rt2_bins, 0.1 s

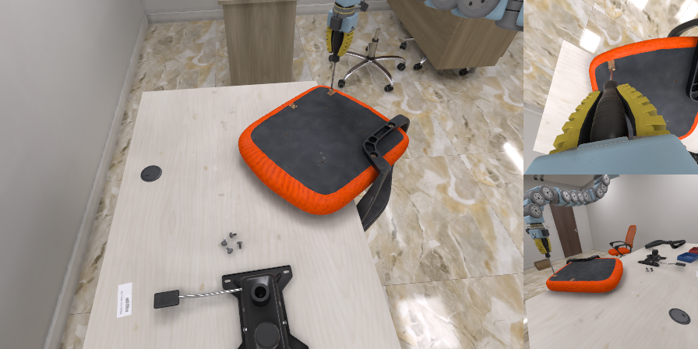R 799 -64 247, 0 0 -100, -92 -39 0, 18. Base. Camera -20 592 854, 57 -26 -78, -43 -90 -2

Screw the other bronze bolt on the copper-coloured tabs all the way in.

0 129 127 128 127 128 84 245 128 128 128
